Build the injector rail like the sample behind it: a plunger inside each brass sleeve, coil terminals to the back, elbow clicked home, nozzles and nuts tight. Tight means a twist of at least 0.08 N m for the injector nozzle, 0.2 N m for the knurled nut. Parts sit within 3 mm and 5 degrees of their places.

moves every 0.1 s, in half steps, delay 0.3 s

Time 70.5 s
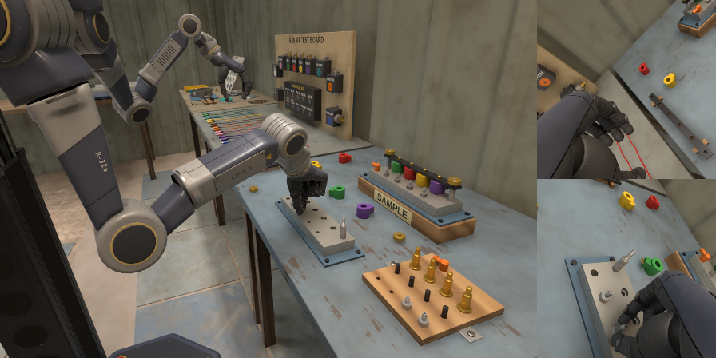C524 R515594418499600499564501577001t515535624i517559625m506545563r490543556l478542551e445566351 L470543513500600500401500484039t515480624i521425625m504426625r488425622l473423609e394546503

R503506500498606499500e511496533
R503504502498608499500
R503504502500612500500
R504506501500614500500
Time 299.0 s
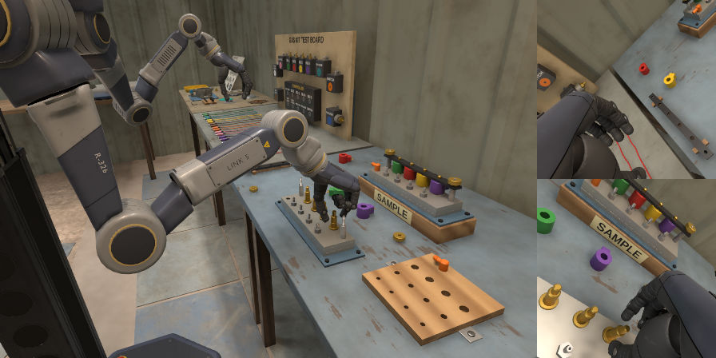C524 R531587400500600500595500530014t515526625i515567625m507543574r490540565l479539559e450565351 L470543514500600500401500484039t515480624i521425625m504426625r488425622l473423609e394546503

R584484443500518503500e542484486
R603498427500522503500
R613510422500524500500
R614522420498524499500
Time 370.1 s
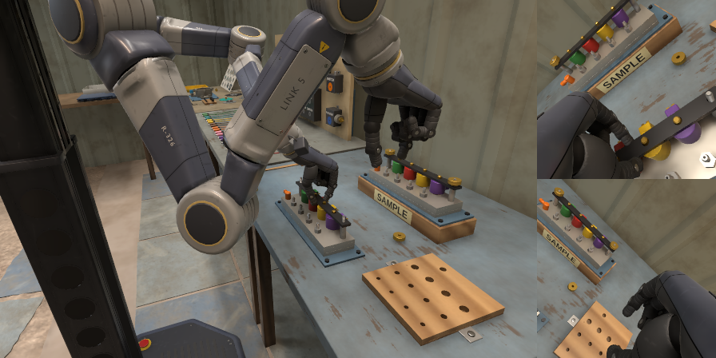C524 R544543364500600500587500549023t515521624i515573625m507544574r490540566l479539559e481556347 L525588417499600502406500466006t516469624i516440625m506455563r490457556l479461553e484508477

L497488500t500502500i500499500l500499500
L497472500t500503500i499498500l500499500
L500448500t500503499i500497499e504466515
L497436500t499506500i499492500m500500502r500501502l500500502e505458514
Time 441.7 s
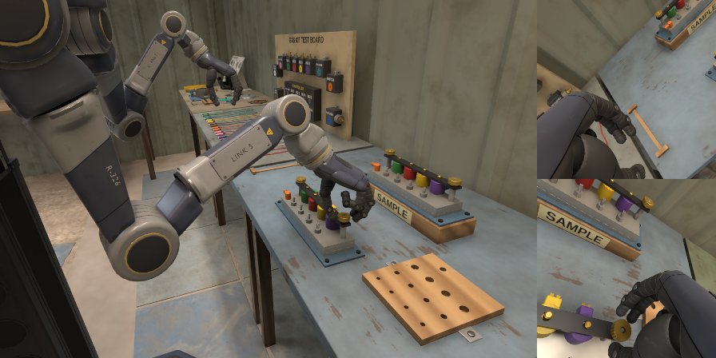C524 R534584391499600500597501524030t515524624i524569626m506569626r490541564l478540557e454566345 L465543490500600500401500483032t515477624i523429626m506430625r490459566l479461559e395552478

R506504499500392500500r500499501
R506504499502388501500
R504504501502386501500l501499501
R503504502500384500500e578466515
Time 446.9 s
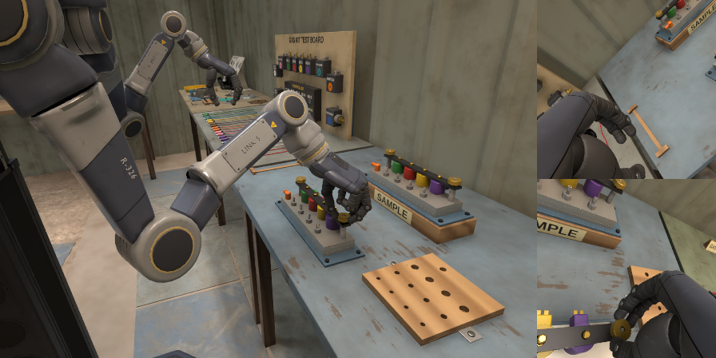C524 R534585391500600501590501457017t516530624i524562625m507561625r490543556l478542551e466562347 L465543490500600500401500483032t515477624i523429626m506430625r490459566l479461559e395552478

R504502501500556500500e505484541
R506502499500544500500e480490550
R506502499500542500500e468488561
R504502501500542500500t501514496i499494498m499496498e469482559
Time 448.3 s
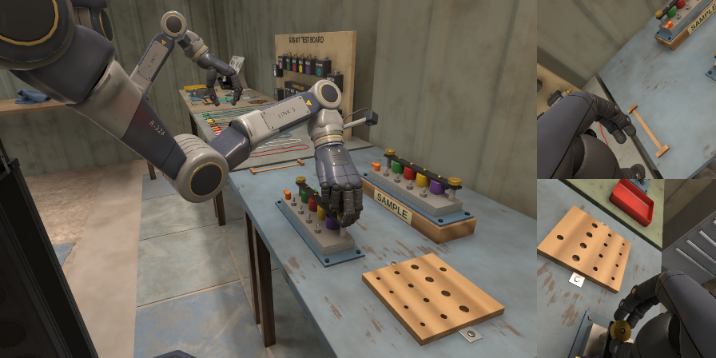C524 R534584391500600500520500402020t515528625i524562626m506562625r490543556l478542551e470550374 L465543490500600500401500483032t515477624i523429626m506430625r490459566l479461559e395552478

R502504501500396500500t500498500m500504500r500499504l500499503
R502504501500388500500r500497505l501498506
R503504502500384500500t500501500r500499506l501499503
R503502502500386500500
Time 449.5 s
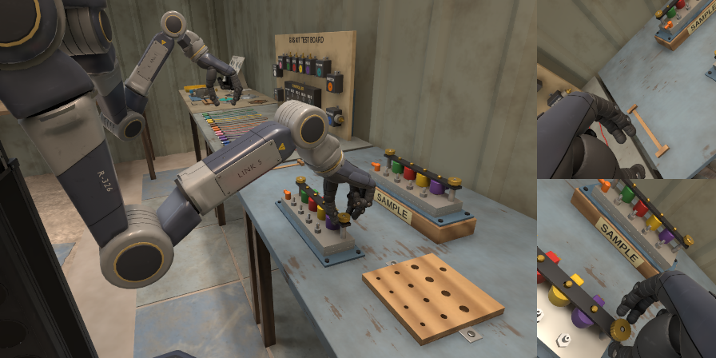C524 R534584391499600499574501567029t515525624i523569626m506568625r490540566l478540558e457565345 L465543490500600500401500483032t515477624i523429626m506430625r490459566l479461559e395552478

R503504502502384501500
R504504501502384501500
R504504501500384500500e578452515
R506502502500384500500
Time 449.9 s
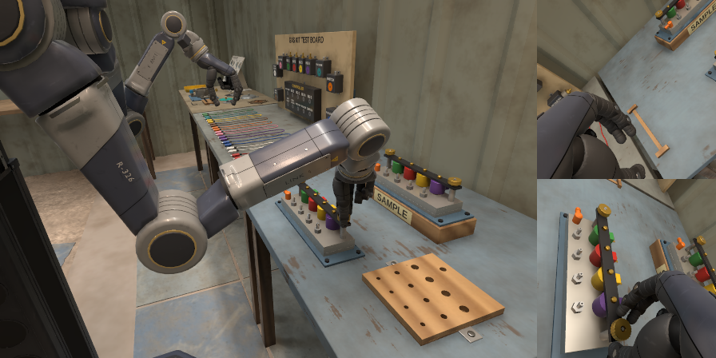C524 R534584391500600499500501600029t515525624i523569626m506568625r490540566l479539559e475559348 L465543490500600500401500483032t515477624i523429626m506430625r490459566l479461559e395552478

R506502505500396500500e564448500
R506504505500416500500e554456478
R506508502502430501500e546460472
R506508502500440503500e535462479
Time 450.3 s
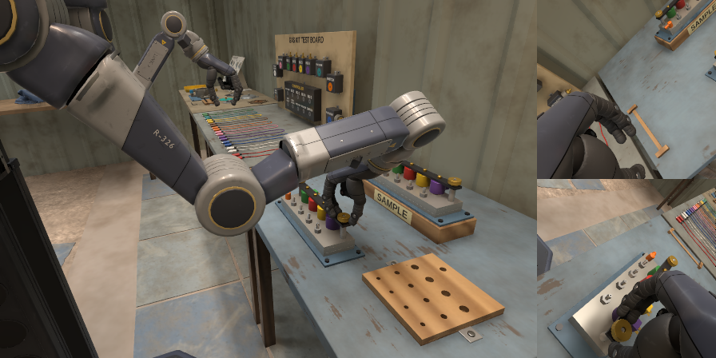C524 R534584391500600500424500565029t515525624i523569626m506568625r490540566l479539559e494545351 L465543490500600500401500483032t515477624i523429626m506430625r490459566l479461559e395552478

R506508505499462502500e518480486
Re498506486
hold
hold
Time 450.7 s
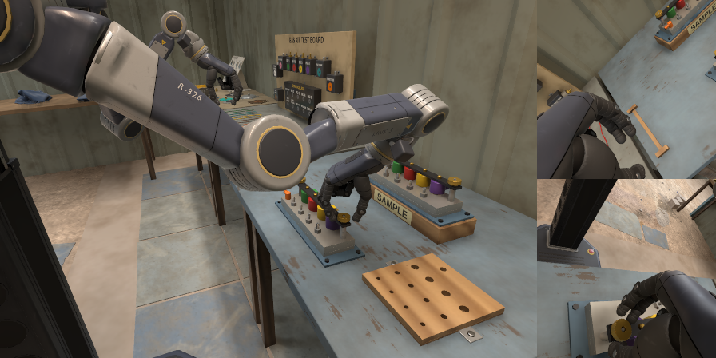C524 R534584391500600500402500521029t515525624i523569626m506568625r490540566l479539559e503534349 L465543490500600500401500483032t515477624i523429626m506430625r490459566l479461559e395552478

Rt500505500i500495500m500496500
R508504503500500500500m500495500
Rt500505500i500494500
R508506503t500505500i500494500m500495500
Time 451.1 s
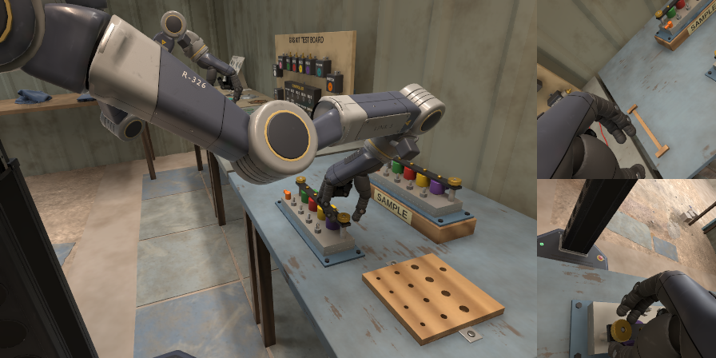C524 R534584391500600500402500518028t515525625i523568626m506568625r490540566l479539559e503534349 L465543490500600500401500483032t515477624i523429626m506430625r490459566l479461559e395552478

Rt500502500i500494500m501500500
Rt500499500i500496500
Rt501506498i500497498m500497498r500500499
Rt501512497i499496498m499494498r500500497l500500498
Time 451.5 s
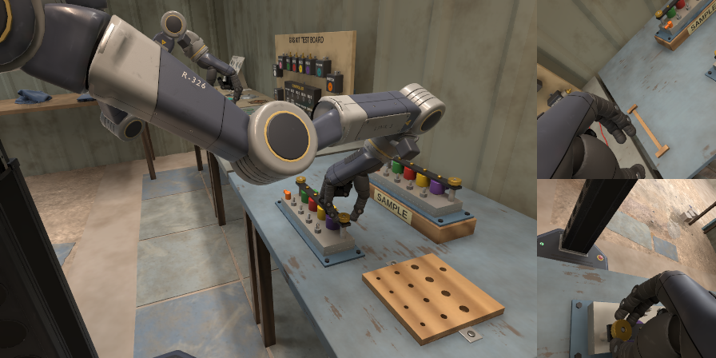C524 R534584391500600500402500518019t515529625i524562626m506564626r490540566l479539559e503534349 L465543490500600500401500483032t515477624i523429626m506430625r490459566l479461559e395552478

R508506503500508500500t501512497l501500497
R505504504500548500500r500500497
R505504504500592500500t501510497i499495498r500500497l501501497
R503504502502612501500r500500497
R504504501502614501500t501512497i499494499m500494498r500500497l500500498
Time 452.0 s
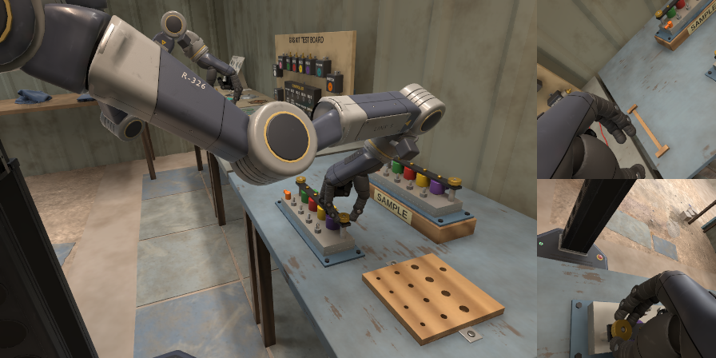C524 R534584391500600500403501525017t515531624i524562625m506564625r490540564l479539557e502537346 L465543490500600500401500483032t515477624i523429626m506430625r490459566l479461559e395552478

R506504502500614500500t501513496i499494498r500500497l500500498
R505504504500616500500t502514496i499493498m500492497l500500498
R503504502500616500500r500501497l500501498
R506504502500616500500l500501498
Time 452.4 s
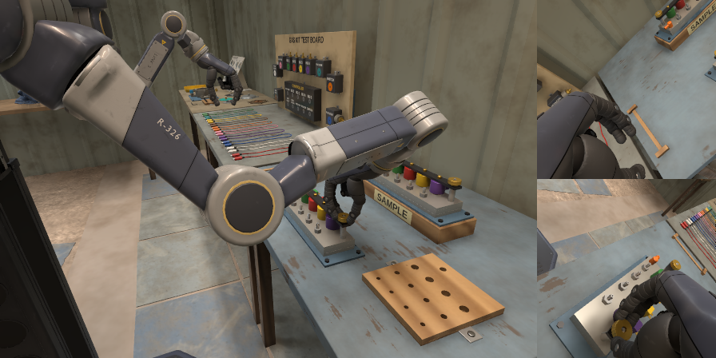C524 R534584391500600500452500588017t515531624i524562626m506564625r490540561l479540555e485554337 L465543490500600500401500483032t515477624i523429626m506430625r490459566l479461559e395552478

R506504502499616502500
R504502501499614502500
R504504501498610499500t500513496m500493497r499501499l500501499
R504504501498606499500
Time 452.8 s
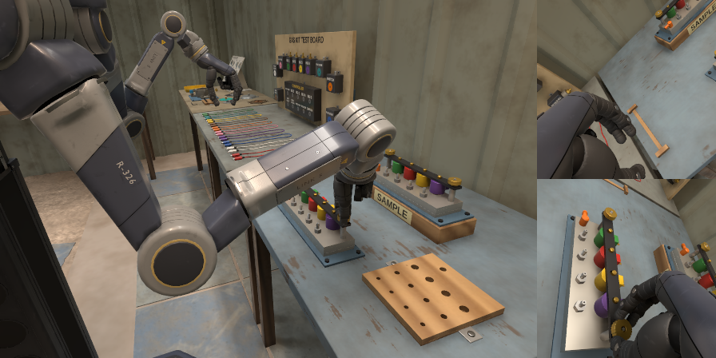C524 R534585391500600500537500593016t516531624i524562625m506563625r490541557l479541552e465564336 L465543490500600500401500483032t515477624i523429626m506430625r490459566l479461559e395552478

R504504501500606500500
R504504501500606500500r500502499
R506504499498608499500
R506504499497612500500
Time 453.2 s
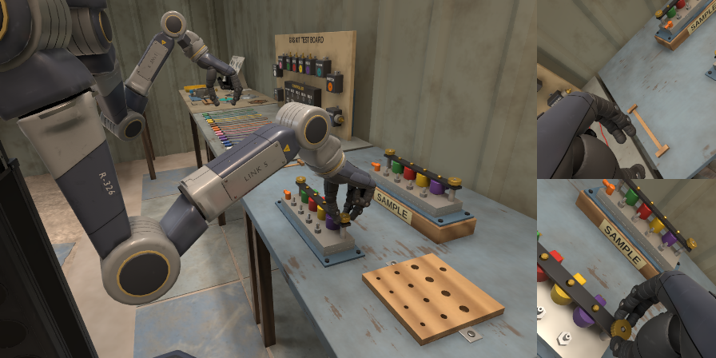C524 R534585391499600500593501537016t516531624i524562625m506563625r490541557l478542551e458566338 L465543490500600500401500483032t515477624i523429626m506430625r490459566l479461559e395552478

R506504499500616500500
R506504499500618500500
R503502500497598500500
R503502500497568500500
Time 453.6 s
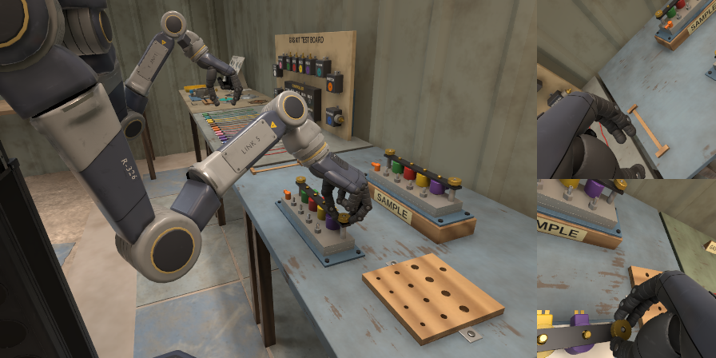C524 R534585391499600500590501457017t515531624i524561625m506563625r490543556l478542551e468562349 L465543490500600500401500483032t515477624i523429626m506430625r490459566l479461559e395552478

R506502499500550500500e490486547
R506502499502546501500e469486562
R503502500500546500500t502516495m500494498e467482565
R503504500499536502500e474484548
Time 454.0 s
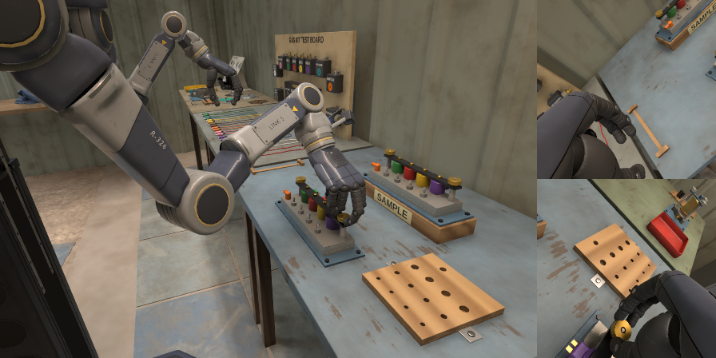C524 R534585391500600500546499411017t515530624i524560625m506562625r490543556l478542551e473555363 L465543490500600500401500483032t515477624i523429626m506430625r490459566l479461559e395552478

R503504500499518502500
hold
hold
R503504500500498500500t500508498i499497499m500497499
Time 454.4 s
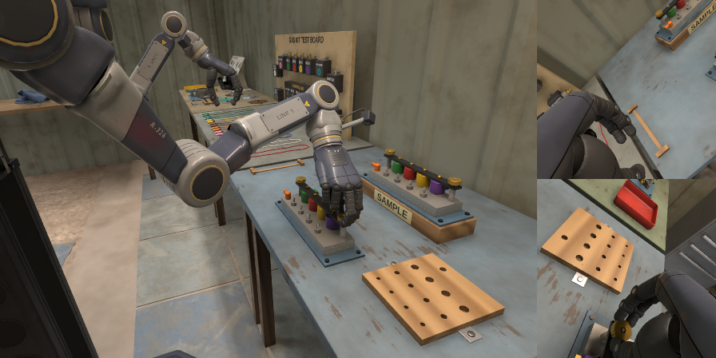C524 R534585391500600500519500402017t515530624i524561625m507563625r490543556l478542551e470550374 L465543490500600500401500483032t515477624i523429626m506430625r490459566l479461559e395552478

R503504500500496500500t500501500i500499500m500499500
R504504501500492500500t500499500i500501500m500501500
R504504501500482500500t500498500i500503500m500503500
R504504501502450501500t500497500i500504500m500504500
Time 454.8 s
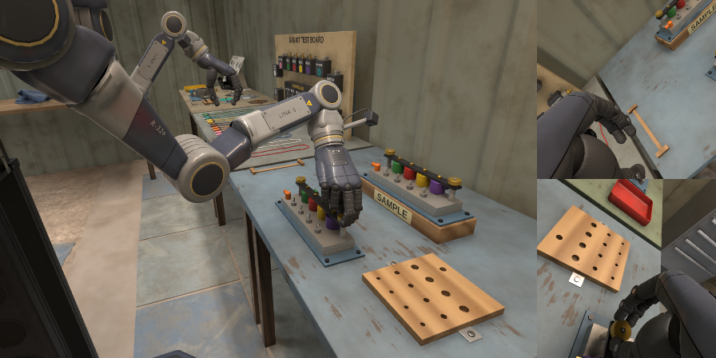C524 R534585391500600500518500402017t515530624i524561625m507563625r490543556l478542551e470550374 L465543490500600500401500483032t515477624i523429626m506430625r490459566l479461559e395552478

R503504502502416501500t499496500i500506500m500505500r500499502l500499501
R502504501500396500500i500505500r500498504l500498504
R503504502500388500500t499499500r500499503l500499503
R503504502500384500500r500499506l501499505
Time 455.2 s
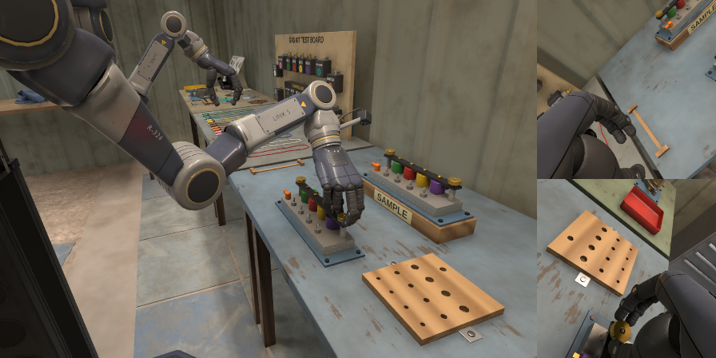C524 R534585391500600500544501410024t516526625i524564625m507566625r490543556l478542551e465556367 L465543490500600500401500483032t515477624i523429626m506430625r490459566l479461559e395552478

R503504502500384500500
R502504501500388500500r500500504l500500503
R503502502500394500500r500500502l500500502
R504502501501396498500r500500502l500500502
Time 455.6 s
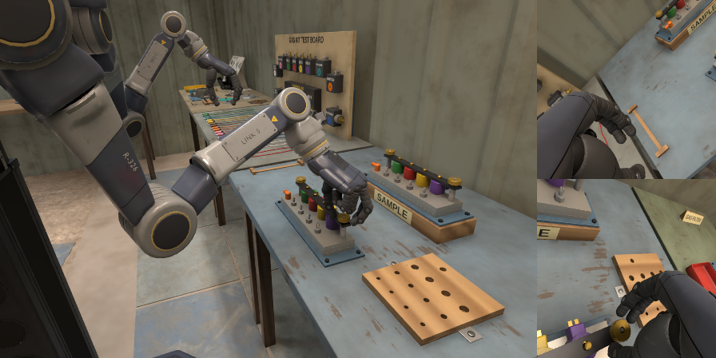C524 R534585391499600500596501473029t515524625i524568625m507569625r490541561l478540555e456565350 L465543490500600500401500483032t515477624i523429626m506430625r490459566l479461559e395552478

R504504501501396498500
R504504501500394500500
R504504501502390501500r500499501
R504504501502388501500l501499501
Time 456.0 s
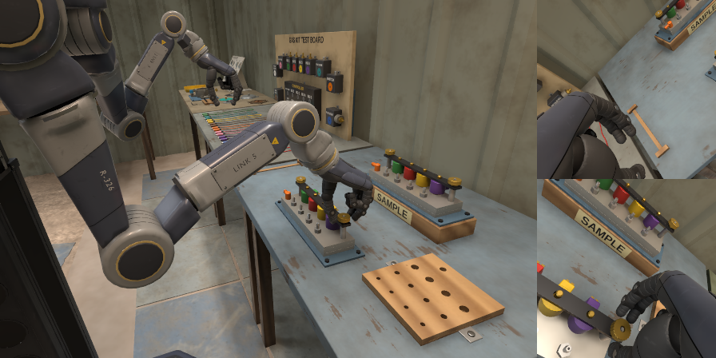C524 R534584391500600499586500551029t515524625i524568625m507569625r490541565l478540558e454566344 L465543490500600500401500483032t515477624i523429626m506430625r490459566l479461559e395552478

R506504502500386500500e571474518
R506504502500384500500
R504504501500384503500
R504504501499386502500
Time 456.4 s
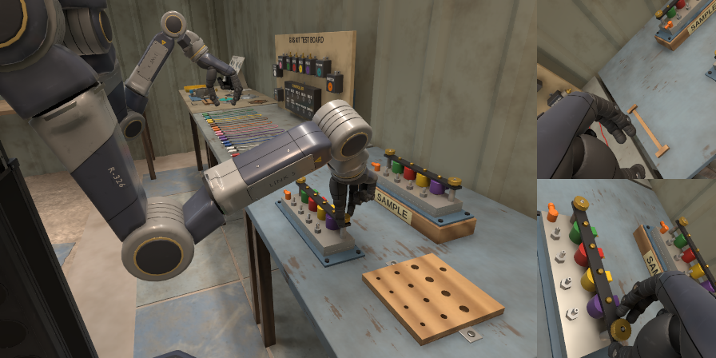C524 R534585391500600500522500598029t515524625i524568625m507569625r490540566l479539559e469561347 L465543490500600500401500483032t515477624i523429626m506430625r490459566l479461559e395552478

R506504502500386500500
R505504504500396500500e563448499
R506504505502414501500e553454482
R508506503502430501500e546460474
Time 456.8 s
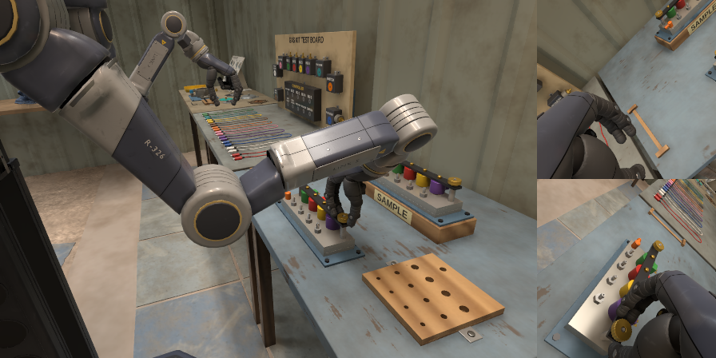C524 R534585391500600499439500579029t515524625i524568625m507569625r490540566l479539560e489549351 L465543490500600500401500483032t515477624i523429626m506430625r490459566l479461559e395552478

R506508502500440500500e535466479
R505508504500462500500e516484485
hold
hold
